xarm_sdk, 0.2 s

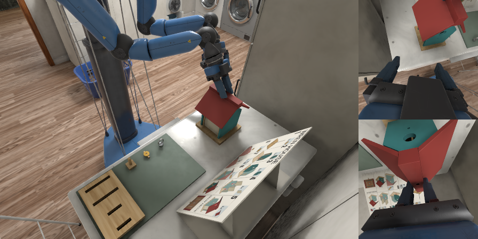R 586 133 1059, 61 -4 -79, 7 100 0, 27. L 431 281 1021, 57 -30 -76, -47 -88 0, 94. Base. Camera 903 -462 1605, -47 49 -74, 71 71 2
right.set_servo_cartesian([585.6, 132.7, 1058.8, 180.0, 38.0, 176.1])
right.set_gripper_position(247)
left.set_servo_cartesian([431.5, 280.7, 1020.7, 179.9, -40.2, -27.8])
left.set_gripper_position(850)
base.move(0.0, 0.0, 0.0)

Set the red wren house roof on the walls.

right.set_servo_cartesian([585.8, 132.7, 1054.3, 180.0, 38.1, 176.1])
right.set_gripper_position(0)
left.set_servo_cartesian([431.6, 280.8, 1020.5, 179.9, -40.2, -27.8])
base.move(0.1, 0.1, 0.0)
